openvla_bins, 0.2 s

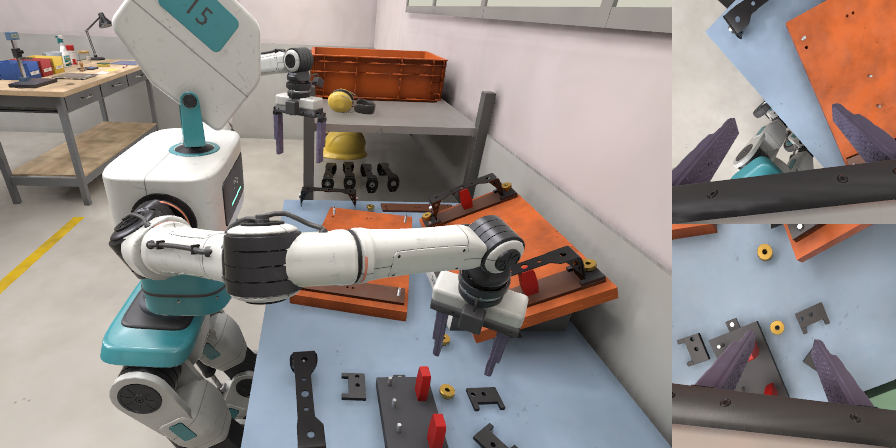R 220 229 699, 5 78 62, 88 26 -39, 77. L -108 -208 1196, -4 88 47, 88 25 -40, 128. Base. Camera 1497, 4 -88 -47

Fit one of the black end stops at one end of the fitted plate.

147 153 106 130 167 145 153 128 128 128 128 128 128 255 128 128 128
